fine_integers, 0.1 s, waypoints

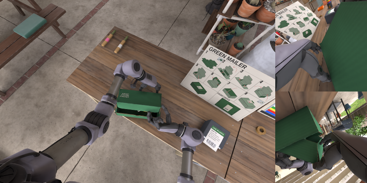R 386 -32 143, 65 71 26, -58 69 -44, 67, tips 14 5 124, 24 88 125, 5 87 125, -11 40 66, -27 38 59. L 516 39 70, -13 -2 -99, -25 97 1, 90, tips 17 7 124, 25 -97 125, 5 -99 126, -11 -40 66, -27 -38 59. Base. Camera 213 17 811, 35 11 -93, 31 -95 0
38645,-3171,14346,-7952,10427,3048,6745,1441,501,12436,2424,8801,12536,500,8692,12536,-1129,3986,6588,-2703,3755,5950,51578,3877,6967,3748,-29813,110,8976,1671,678,12360,2512,-9725,12541,500,-9870,12558,-1128,-3977,6592,-2716,-3812,5898,0,0,0

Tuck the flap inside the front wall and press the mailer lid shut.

38892,-2675,14689,-9393,10087,2951,6424,1504,755,12438,2434,8589,12505,500,8505,12535,-1134,3987,6523,-2711,3769,5894,51529,3940,6946,3686,-29848,60,8923,1637,587,12391,2540,-9711,12583,500,-9807,12557,-1159,-4068,6543,-2745,-3805,5907,13,41,0
